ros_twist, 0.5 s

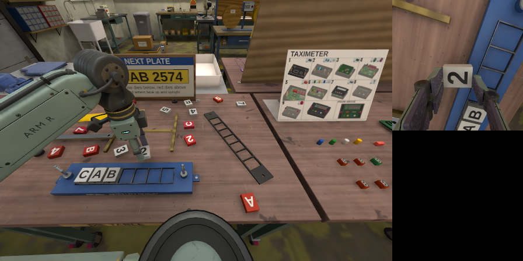R 501 177 74, 1 0 -100, -96 -29 -1, 46. Base. Head 0 45. Camera 238 0 421, 71 0 -71, 0 -100 0

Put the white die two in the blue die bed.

twist: {linear: {x: -0.110, y: 0.068, z: -0.009}, angular: {x: -0.01, y: 0.02, z: -0.47}}
gripper: {position: 0.035}
cmd_vel: {linear: {x: 0.000, y: 0.000}, angular: {z: 0.000}}
head: {pan: 0.00, tilt: 0.00}
